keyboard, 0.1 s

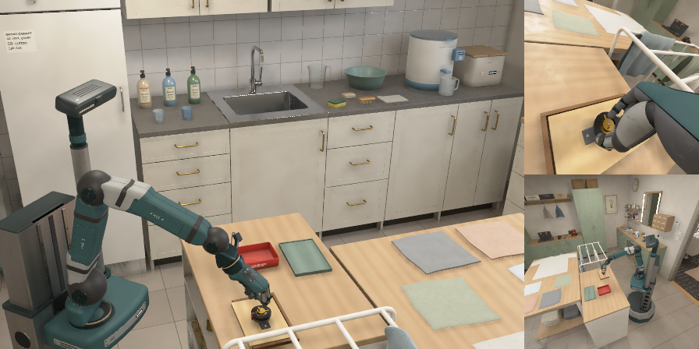R -10 1032 1342, 6 95 30, 83 11 -54, 20, tips 15 23 125, 15 71 125, 6 44 74. Base. Camera 1104, 0 42 91, 100 0 0

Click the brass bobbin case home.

-
